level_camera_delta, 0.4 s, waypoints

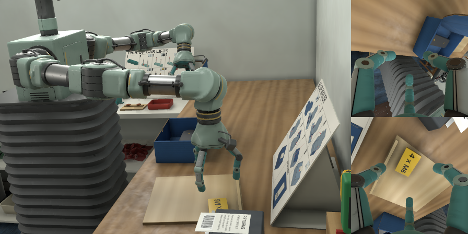R 52 476 967, -1 100 1, -100 -1 2, 101, tips 0 -58 147, 51 29 147, -51 29 146. L 1 411 1696, -7 87 -49, 65 -34 -68, 62, tips 0 39 147, 34 -19 147, -33 -19 147. Base. Camera 583, -3 30 95, 100 9 0

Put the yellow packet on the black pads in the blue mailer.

R498575500499500500501t500499500i501500500m500501500 L500500500500500500501t500500500i500500500m500500500 B500500500
